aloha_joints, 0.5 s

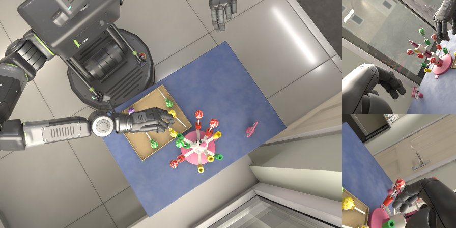R joints 148 38 -132 116 -128 8 -137, 551 -32 923, 50 22 -84, 25 89 38, 33, tips 15 23 124, 24 71 126, 6 71 126, -10 41 66, -22 39 60. L joints 152 88 -94 121 108 -63 -8, 445 307 1061, 48 -9 -87, -62 66 -41, 33, tips 15 -23 124, 24 -71 126, 6 -71 125, -10 -40 66, -21 -39 60. Torso joints 127. Camera 667 -87 1899, -13 10 -99, 67 74 -1
[2.657, 1.544, -1.633, 2.110, 1.882, -1.103, -0.147, 0.35, 0.015, -0.023, 0.124, 0.024, -0.071, 0.126, 0.006, -0.071, 0.125, -0.010, -0.040, 0.066, -0.021, -0.039, 0.060, 2.591, 0.656, -2.299, 2.032, -2.239, 0.139, -2.396, 0.35, 0.015, 0.023, 0.124, 0.024, 0.071, 0.126, 0.006, 0.071, 0.126, -0.010, 0.041, 0.066, -0.022, 0.039, 0.060, 0.127]

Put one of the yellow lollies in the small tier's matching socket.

[2.659, 1.542, -1.631, 2.111, 1.883, -1.104, -0.144, 0.35, 0.015, -0.022, 0.124, 0.024, -0.071, 0.126, 0.006, -0.071, 0.125, -0.010, -0.041, 0.065, -0.021, -0.039, 0.059, 2.666, 0.287, -2.425, 2.002, -2.198, 0.147, -2.336, 0.35, 0.015, 0.022, 0.124, 0.024, 0.071, 0.126, 0.006, 0.071, 0.126, -0.010, 0.041, 0.065, -0.022, 0.039, 0.060, 0.126]
